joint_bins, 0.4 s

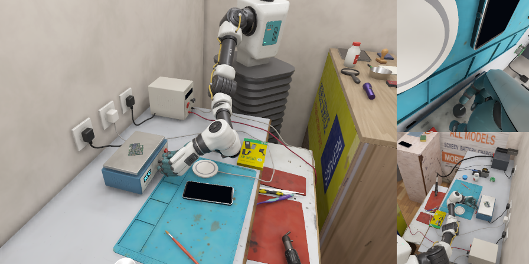R joints 45 31 39 -35 -83 -9, 408 -674 124, -80 -51 -32, 60 -65 -47, 17, tips 15 24 125, 15 70 125, 7 43 74, -10 40 66, -22 39 59. Torso joints 275. Camera 1041 -865 676, -74 38 -55, 45 89 1

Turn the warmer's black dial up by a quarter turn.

161 125 73 119 138 108 45 128 128 128 128 128 128 128 128 128 128 128 128 128 128 129 128
